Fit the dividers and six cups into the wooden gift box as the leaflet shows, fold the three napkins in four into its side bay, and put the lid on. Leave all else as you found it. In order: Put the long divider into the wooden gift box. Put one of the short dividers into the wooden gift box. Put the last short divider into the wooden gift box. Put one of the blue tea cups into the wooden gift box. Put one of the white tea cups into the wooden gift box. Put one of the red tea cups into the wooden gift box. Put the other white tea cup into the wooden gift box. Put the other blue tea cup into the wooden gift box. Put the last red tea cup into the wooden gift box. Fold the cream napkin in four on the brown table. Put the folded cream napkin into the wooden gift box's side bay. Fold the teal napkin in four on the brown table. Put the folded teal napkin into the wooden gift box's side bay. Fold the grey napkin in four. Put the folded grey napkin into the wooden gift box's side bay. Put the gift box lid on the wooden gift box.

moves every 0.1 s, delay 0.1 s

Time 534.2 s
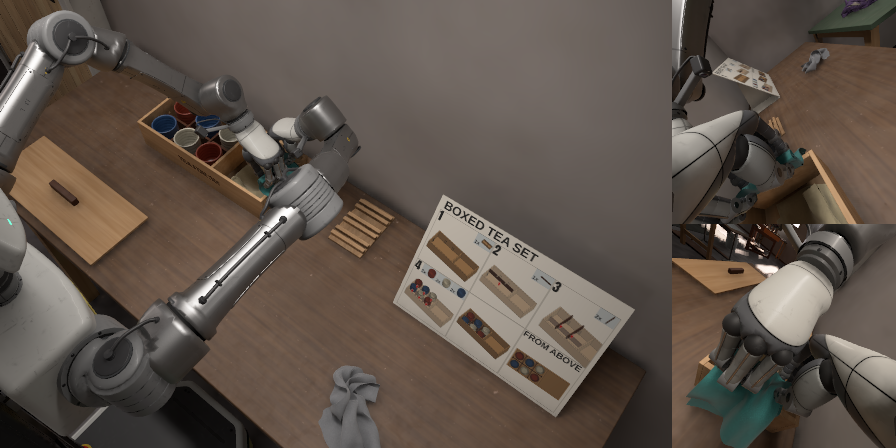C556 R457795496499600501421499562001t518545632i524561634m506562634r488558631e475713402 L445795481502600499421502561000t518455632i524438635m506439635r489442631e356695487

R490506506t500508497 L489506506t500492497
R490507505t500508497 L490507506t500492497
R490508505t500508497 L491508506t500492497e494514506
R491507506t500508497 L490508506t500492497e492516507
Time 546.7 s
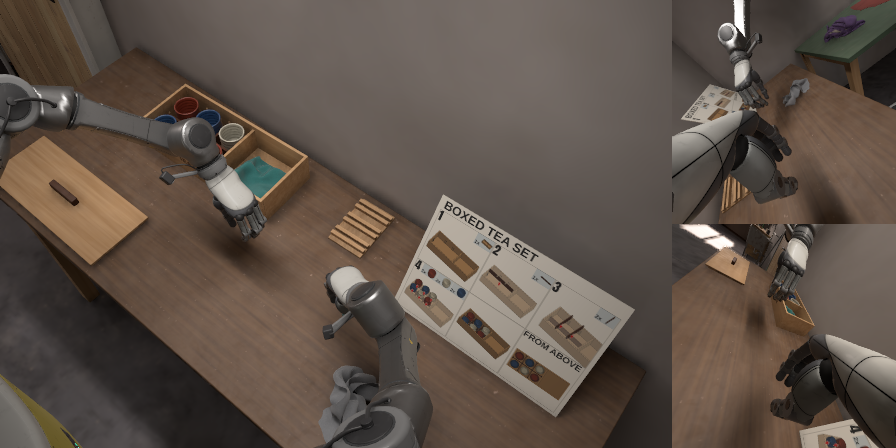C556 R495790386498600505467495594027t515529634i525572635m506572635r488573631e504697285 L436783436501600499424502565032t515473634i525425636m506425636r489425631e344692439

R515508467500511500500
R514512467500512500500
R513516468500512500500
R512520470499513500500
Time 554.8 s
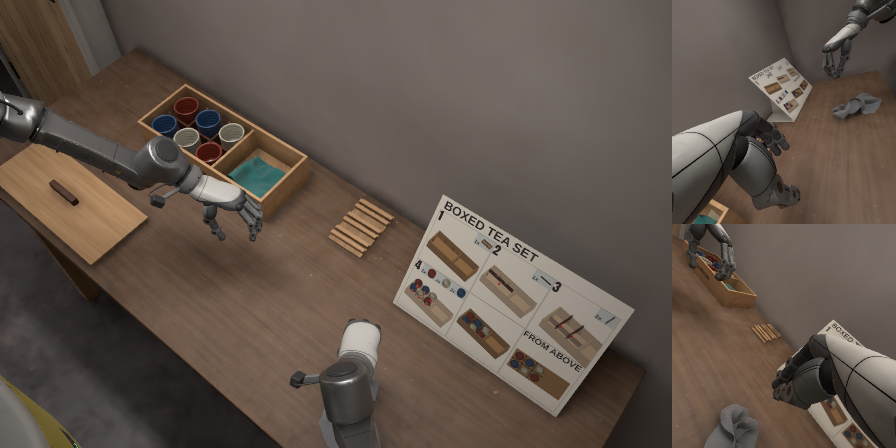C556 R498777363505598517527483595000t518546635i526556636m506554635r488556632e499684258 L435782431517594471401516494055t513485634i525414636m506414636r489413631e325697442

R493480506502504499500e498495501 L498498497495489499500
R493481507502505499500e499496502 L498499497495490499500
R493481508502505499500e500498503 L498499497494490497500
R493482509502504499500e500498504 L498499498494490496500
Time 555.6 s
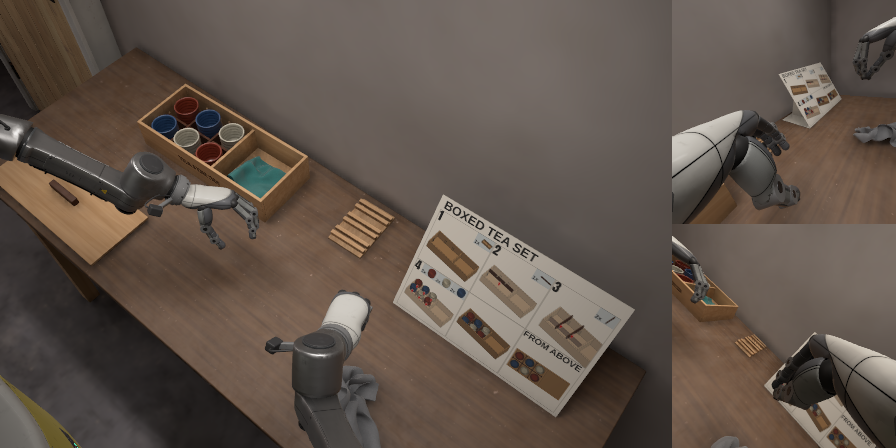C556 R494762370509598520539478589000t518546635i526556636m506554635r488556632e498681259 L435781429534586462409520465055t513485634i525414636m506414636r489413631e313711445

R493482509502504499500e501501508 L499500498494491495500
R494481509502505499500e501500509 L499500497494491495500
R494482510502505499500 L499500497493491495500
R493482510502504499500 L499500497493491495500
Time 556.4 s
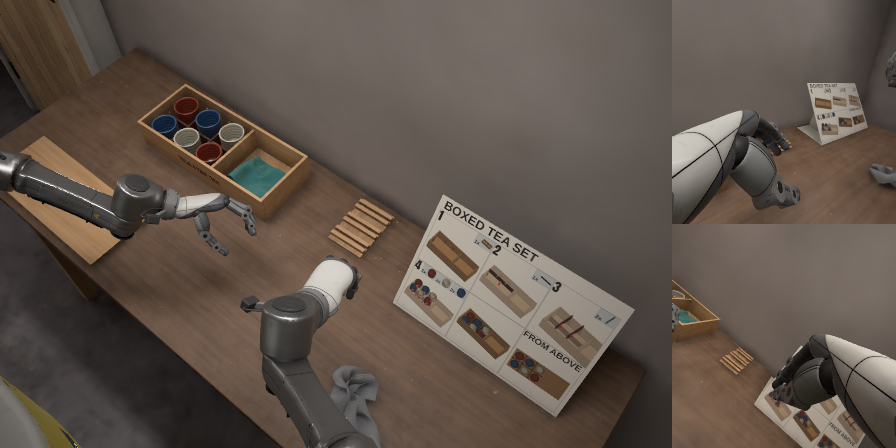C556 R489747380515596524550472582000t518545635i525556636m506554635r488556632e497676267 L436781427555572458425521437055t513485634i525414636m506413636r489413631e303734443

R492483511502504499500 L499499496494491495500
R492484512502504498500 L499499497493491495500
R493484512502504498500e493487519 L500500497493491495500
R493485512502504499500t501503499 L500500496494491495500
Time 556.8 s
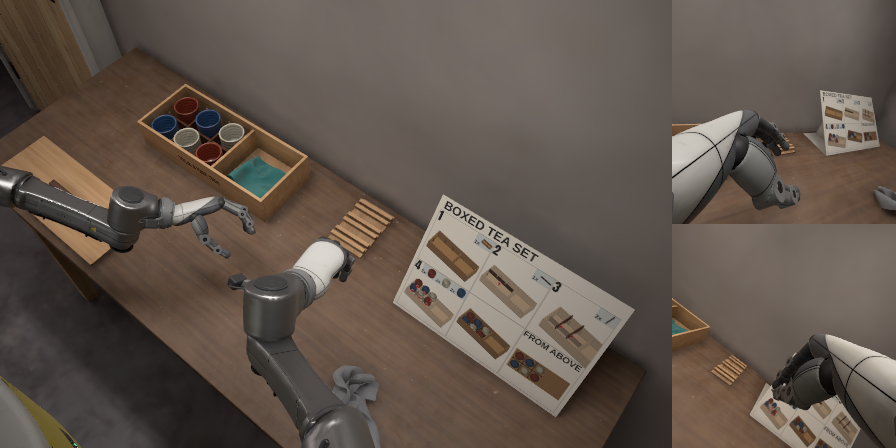C556 R486741386518595526555469578000t518546635i525556636m506554635r488556632e494672273 L436780426566564460436519426055t513485634i525414636m506414636r489413631e300746441

R492485511502504499500i500498499 L500500496494492496500
R493486510501504499500 L500500497494492496500
R495489508501503499500 L500499497496494497500
R496493505 L500500497497496498500
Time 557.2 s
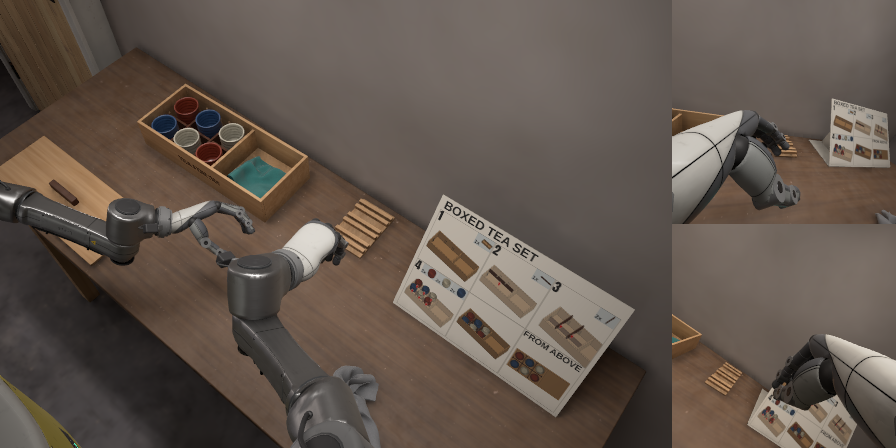C556 R483735391520594527558466574000t518546634i526556636m506554635r488556632e492667279 L436780426574557463446515417055t513485634i525414636m506414636r489413631e299754438

R498496501501501499500t501504499i499497500
L500499498
Rt501503499i499497499 L500498499500500499500
Rt500501499i499498499
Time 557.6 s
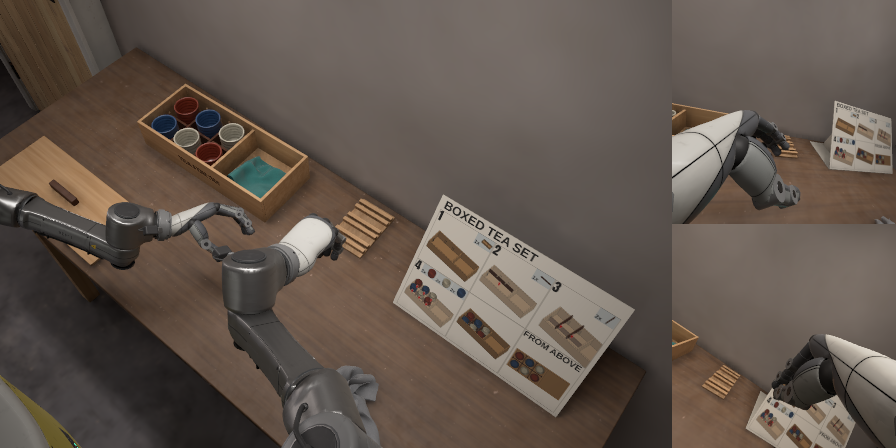C556 R483734391521594527559465573000t518546635i525555636m506554635r488556632e491667280 L436780425575555463447515416055t513485634i525414636m506414636r489413631e299756438

R499499499
hold
Rt501505499
hold
Rt501505498
Rt501504498
hold
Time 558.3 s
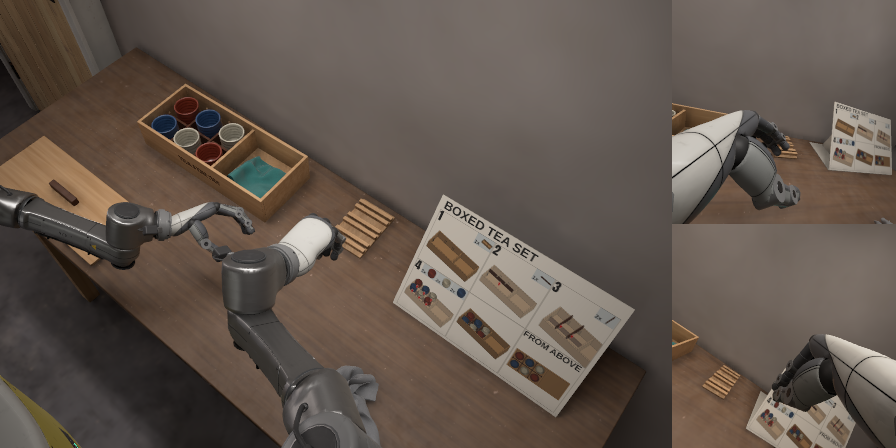C556 R483734391521594527559465573000t517543635i525553635m506554635r488556632e491667280 L436780426575555463447515416055t513485634i525414636m506414636r489413631e299756437

Rt501506499
R500499499
Rt501505498
Rt501503498i501502500
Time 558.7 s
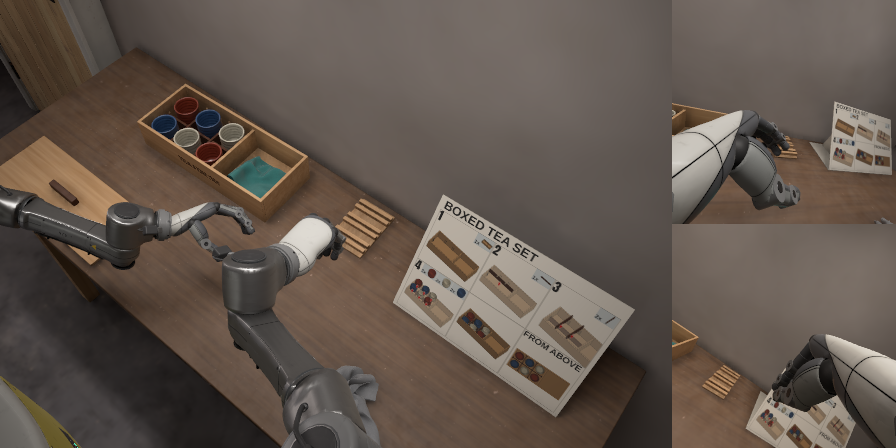C556 R483734391521594527559465573000t517544635i525553635m506554635r488556632e491667280 L436780426575555463447515416055t513485634i525414636m506414636r489413631e299756437

Ri501502500
Rt501505498i501501500
hold
Ri500502500
Ri500502500
Ri500502500
Rt501504499i501502500
Ri501502500
Ri501502500
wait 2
Ri500503500
Ri500503500
Ri501503500
Ri501502500
Ri501502500
Ri501503500
Ri500503500
Ri500503500
Rt501503498i501503500
Ri501503500
R501501497500499500500t500501499i502508502m500501500r500501500
R503507495499498500500t499492500i502513502m501510501r500510501
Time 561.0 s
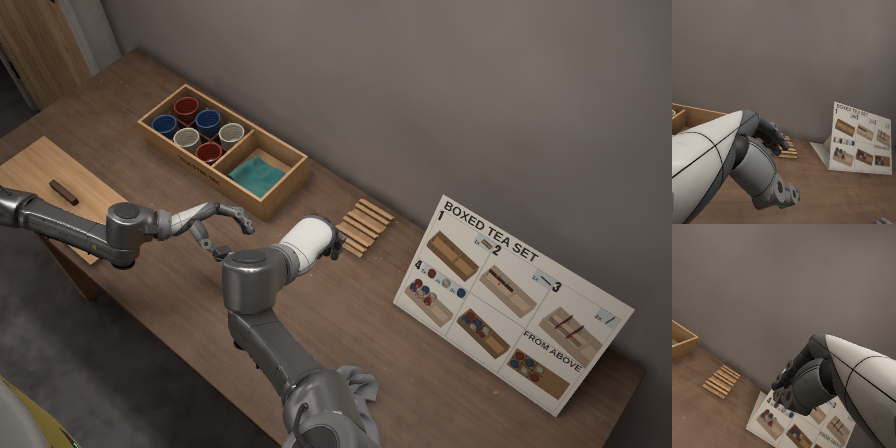C556 R483735391521594527558466574000t517543633i526554636m506554635r488556632e492667280 L436780426575555463447515416055t513485634i525414636m506414636r489413631e299756437

R506514491498496501500t497481501i503521502m501520501r500515500
R509521488498494502500t496478500i501520499m500522500r500518500
R512526485497492502500i500517498r500510499e510517484
R514529483497491502500t499494500i498509498r500509499e509517483
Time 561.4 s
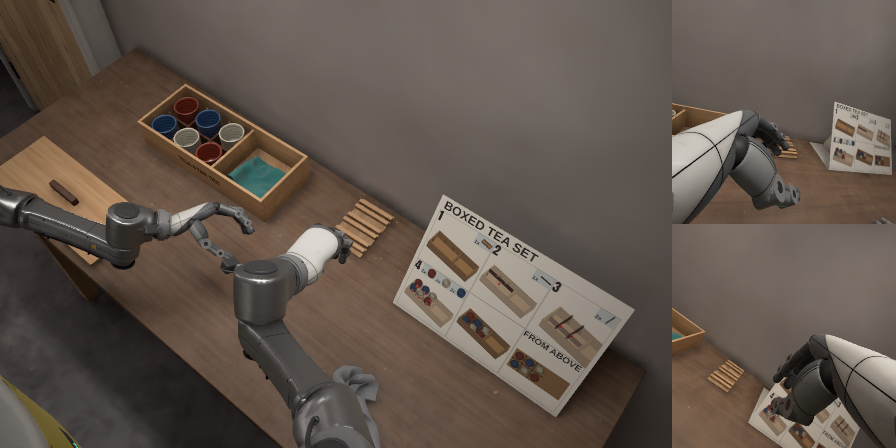C556 R486742388518595526554469578034t514524634i527574637m507575635r488573632e495673274 L436780426575555463447515416055t513485634i525414636m506414636r489413631e299756437

R514530482497491502500e510520482
R513531482496491502500r500504500
R514532483496491502500t500501500
R514531483497491502500i500499500
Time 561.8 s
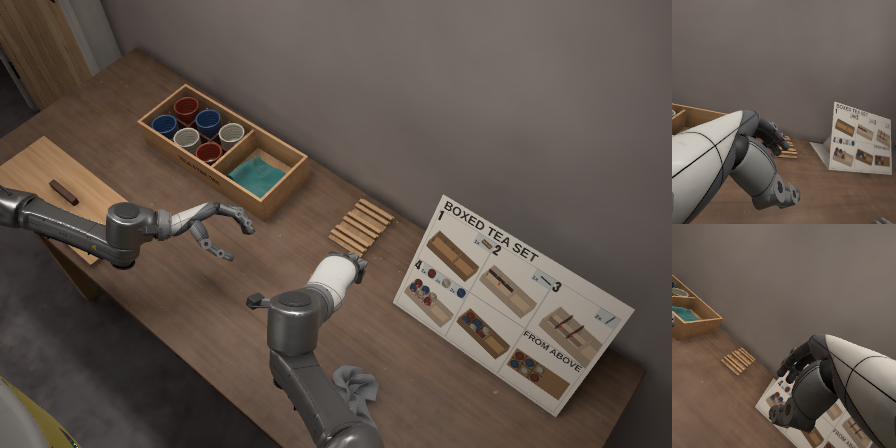C556 R493757379512597522541476588042t514521634i525580636m506579635r488579631e499681266 L436780425575555463447515416055t513485634i525414636m506414636r489413631e299756437

R514531483497492502500t500501500
R513531484496492502500
R513532485496491502500t500501500i499499500e504512495
R512532486497491502500
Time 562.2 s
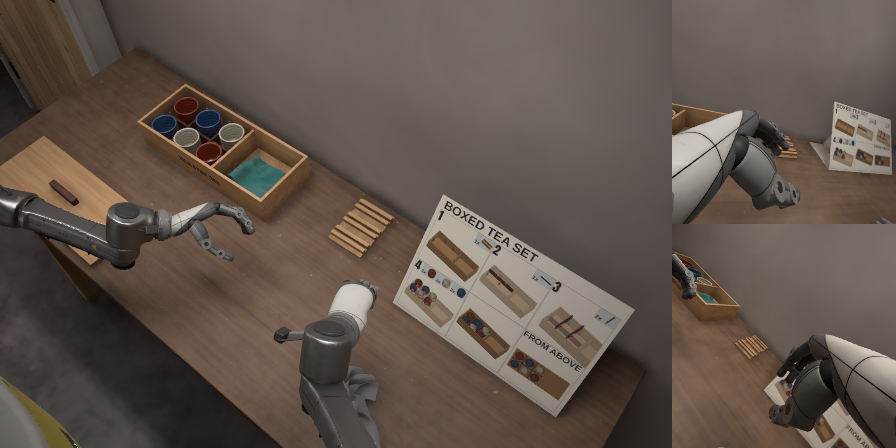C556 R499772372506598517530482594041t514522634i525579636m506579635r488579631e502688261 L437780425575555463447515416055t513485634i525414636m506414636r489413631e299756437

R511532486497492502500
R511533487496492501500
R511534488496492501500
R510534489496492501500
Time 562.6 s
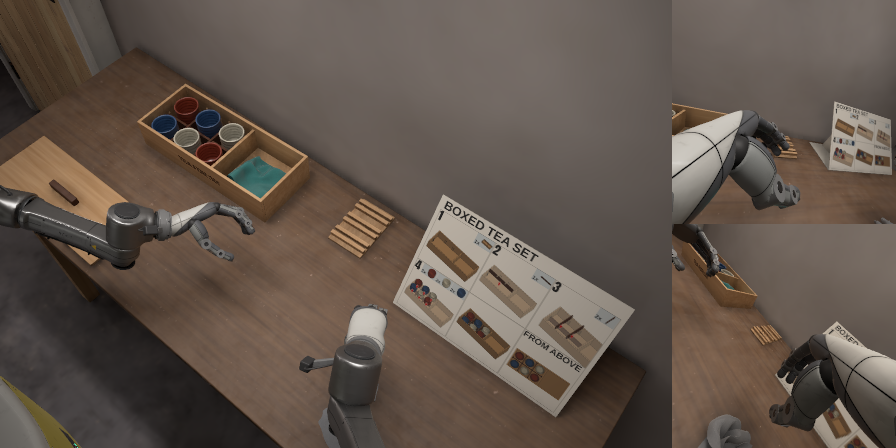C556 R504787367502599512518488598040t514522634i525578636m506579635r488579631e504695260 L437780425575555463447515416055t513485634i525414636m506414636r489413631e299756437

R510533489496492500500
R509531490496493500500
R507526491497494501500
R505519493498495501500
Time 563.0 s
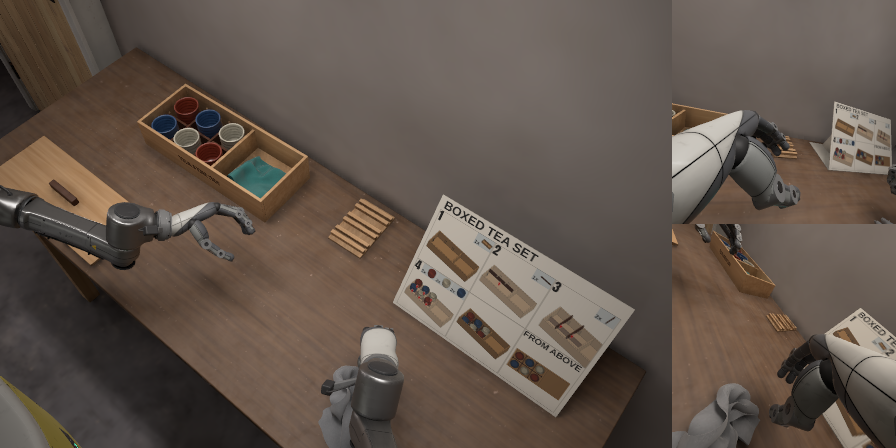C556 R507799363501600507508493599040t514522634i525578636m506579635r488579631e506701262 L437780425575555463447515416055t513485634i525414636m506414636r489413631e299756437

R503512495499497500500
hold
R500500499
hold
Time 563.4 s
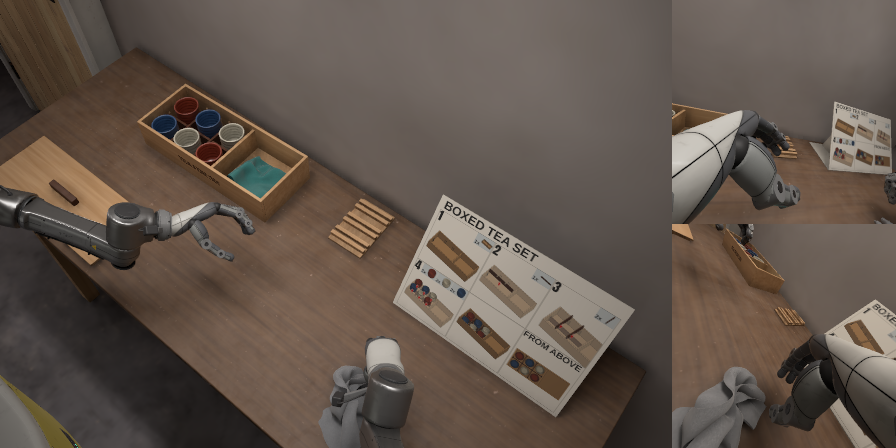C556 R509804361500600506504494600040t514522634i525578636m506579635r488579631e506703263 L437780425575555463447515416055t513485634i525414636m506414636r489413631e299756437

hold
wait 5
R499500499500497500500i500499500r500499500
R499501498499494500500t500505500i500497500m500499500
R498503497499491500500t500501500i501500500
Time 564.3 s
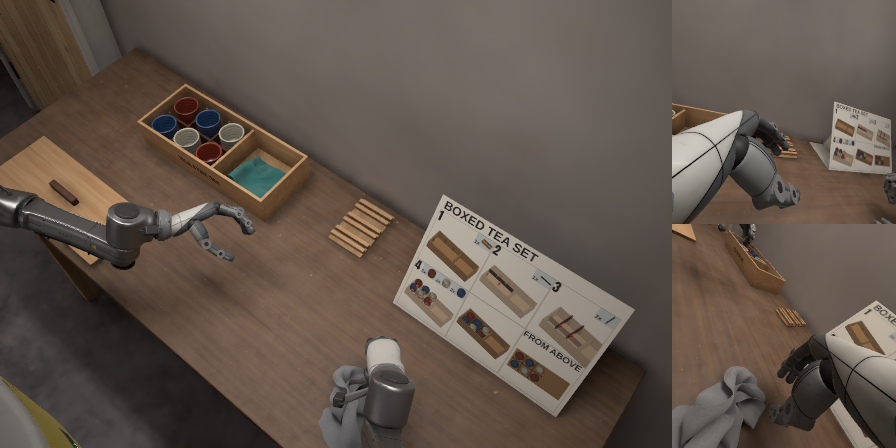C556 R509804361500600505500495600038t514523634i525577636m506578635r488579631e506702264 L437780425575555463447515416055t513485634i525414636m506414636r489413631e299756437

R498504497499489500500i500501500
R498505496499487499500
R498505495499486499500
R498505495499486500500
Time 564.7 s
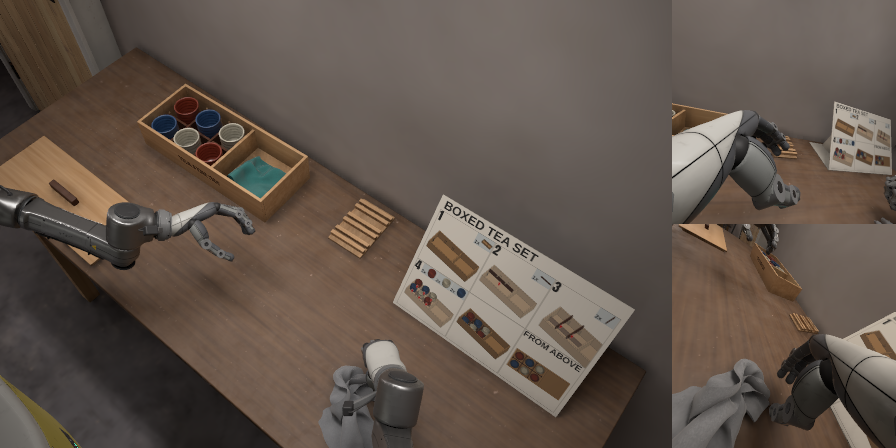C556 R508807360500600504481496598038t514523634i525578636m506578635r488578631e506701267 L437780425575555463447515416055t513485634i525414636m506414636r489413631e299756437

R498506495499486500500
R497506496499486500500e502506511
R498505496499486500500e502508510
R498507496499487500500e502510509
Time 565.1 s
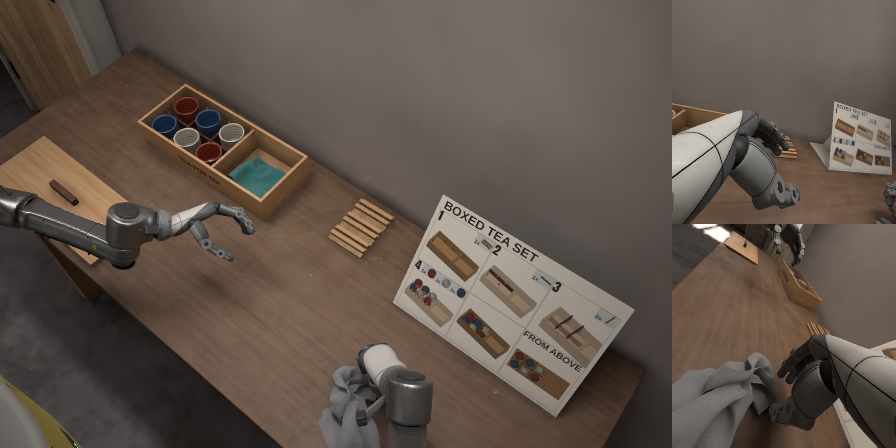C556 R508809358500600503461498592038t514523634i525578636m506578635r488578631e507702271 L437780425575555463447515416055t513485634i525414636m506414636r489413631e299756437

R498508497499489500500e502511508
R499511498500493500500e503515505 L499499499
R499513498e503516504
R499514498e502514504
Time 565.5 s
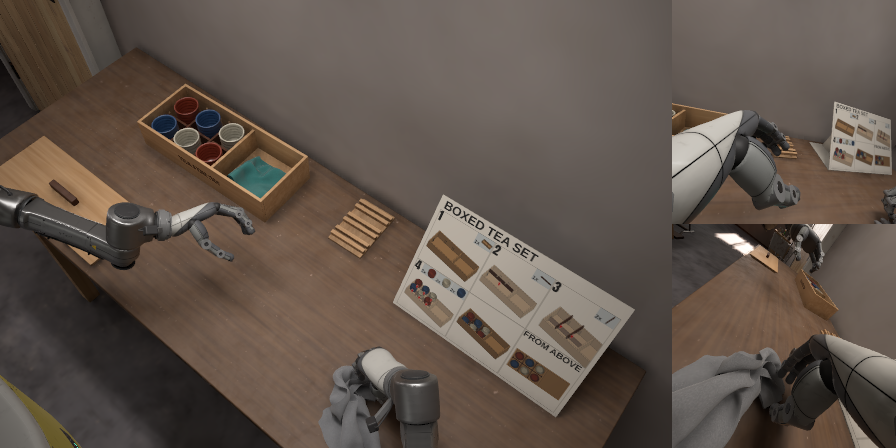C556 R507815357499600502451498587038t514523634i525578636m506578635r488578631e508708272 L437780425575555463447515416055t513485634i525414636m506414636r489413631e299756437

R499513499m500501500e502514505
R499510500e502512503
R499506500500500500500
R499503500
